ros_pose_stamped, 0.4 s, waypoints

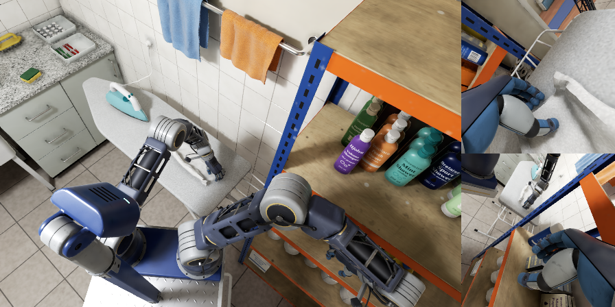R 168 -548 1249, 0 0 -100, 86 50 0, 37, tips 12 14 105, 18 64 105, 3 65 105, -11 64 102. L 617 -141 892, 0 0 -100, 63 78 0, 36, tips 14 -15 104, 17 -63 106, 3 -63 105, -11 -64 102. Camera -32 -202 2106, 54 -1 -84, 7 -100 6
right_pose: {position: {x: 0.1678, y: -0.5476, z: 1.2486}, orientation: {x: -0.498, y: -0.867, z: -0.001, w: 0.001}}
right_gripper: {position: 0.0373}
right_thumb: {thumb_x: 0.0125, thumb_y: 0.0143, thumb_z: 0.1046}
right_index: {index_x: 0.0175, index_y: 0.0638, index_z: 0.1051}
right_middle: {middle_x: 0.0035, middle_y: 0.0645, middle_z: 0.1053}
right_ring: {ring_x: -0.0106, ring_y: 0.0643, ring_z: 0.1019}
left_pose: {position: {x: 0.6168, y: -0.1414, z: 0.8916}, orientation: {x: -0.334, y: -0.943, z: -0.001, w: 0.001}}
left_gripper: {position: 0.0358}
left_thumb: {thumb_x: 0.0137, thumb_y: -0.0151, thumb_z: 0.1043}
left_index: {index_x: 0.0175, index_y: -0.0635, index_z: 0.1055}
left_middle: {middle_x: 0.0034, middle_y: -0.0634, middle_z: 0.1053}
left_ring: {ring_x: -0.0106, ring_y: -0.0637, ring_z: 0.1020}

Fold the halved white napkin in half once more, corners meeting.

right_pose: {position: {x: 0.1677, y: -0.5477, z: 1.2489}, orientation: {x: -0.497, y: -0.867, z: -0.001, w: 0.001}}
right_gripper: {position: 0.0374}
right_thumb: {thumb_x: 0.0126, thumb_y: 0.0143, thumb_z: 0.1046}
right_middle: {middle_x: 0.0035, middle_y: 0.0651, middle_z: 0.1050}
left_pose: {position: {x: 0.6160, y: -0.1405, z: 0.8878}, orientation: {x: -0.334, y: -0.943, z: 0.000, w: 0.002}}
left_gripper: {position: 0.0238}
left_thumb: {thumb_x: 0.0127, thumb_y: -0.0201, thumb_z: 0.1043}
left_index: {index_x: 0.0180, index_y: -0.0556, index_z: 0.1057}
left_middle: {middle_x: 0.0034, middle_y: -0.0562, middle_z: 0.1054}
left_ring: {ring_x: -0.0106, ring_y: -0.0563, ring_z: 0.1020}
